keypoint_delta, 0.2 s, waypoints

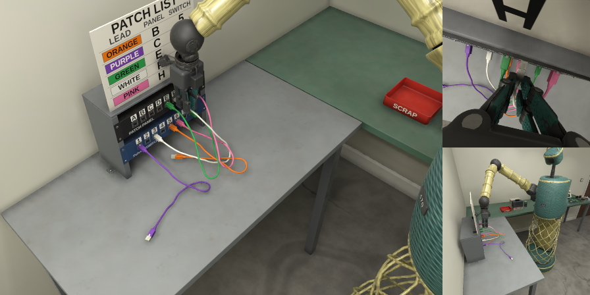R -114 827 986, -8 99 6, 69 1 72, 12. Base. Camera 1029, -1 72 70, 100 2 0

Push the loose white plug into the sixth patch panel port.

R494500506504500504496500495 B500500500
